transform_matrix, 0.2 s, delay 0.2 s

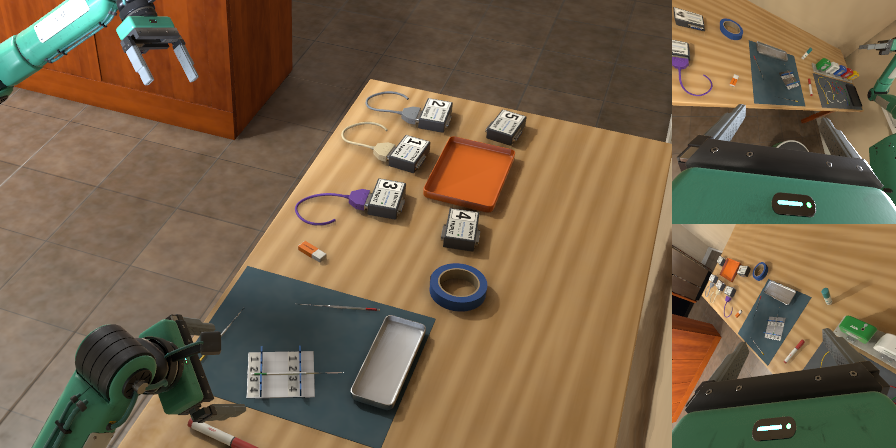R 394 -548 339, 72 18 -67, -15 -90 -40, 110. L 674 128 361, 0 -82 -57, -89 -26 38, 110. Camera 18 -1326 1312, 45 62 -64, 82 -57 2
right matrix: 0.682 -0.151 0.716 0.394 -0.389 -0.903 0.181 -0.548 0.619 -0.402 -0.675 0.339; gripper: 0.110
left matrix: 0.458 -0.889 -0.004 0.674 -0.505 -0.257 -0.824 0.128 0.731 0.380 -0.567 0.361; gripper: 0.110

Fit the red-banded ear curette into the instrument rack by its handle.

right matrix: 0.682 -0.150 0.716 0.394 -0.388 -0.904 0.180 -0.548 0.619 -0.401 -0.675 0.378
left matrix: 0.459 -0.889 -0.004 0.674 -0.505 -0.257 -0.824 0.127 0.731 0.380 -0.566 0.398
